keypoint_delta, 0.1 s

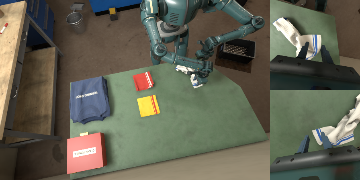R 378 958 447, 0 100 0, -16 0 99, 38. L 434 951 623, 0 100 0, 98 0 18, 40. Base. Camera 1843, -7 92 38, 100 8 0

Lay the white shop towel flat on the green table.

R511523504504500500498501498 L507525505498500505501500493 B500500500
